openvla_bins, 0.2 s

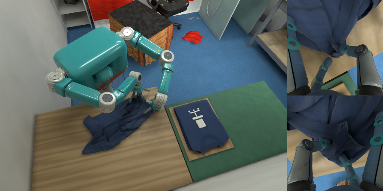R -32 11 1260, 12 65 75, -57 -57 59, 29, tips 0 -23 122, 89 0 114, 0 19 121, -91 0 113. L 77 88 1215, -14 32 94, -56 -81 19, 24, tips 0 20 122, 90 0 114, 0 -18 121, -91 0 113. Base. Camera 1132, 0 -50 -86

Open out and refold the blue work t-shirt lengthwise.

127 127 129 128 128 128 96 128 128 128 131 128 126 128 128 128 127 128 128 129 129 127 128 128 128 87 128 127 128 129 128 127 128 128 128 126 128 126 128 128 128
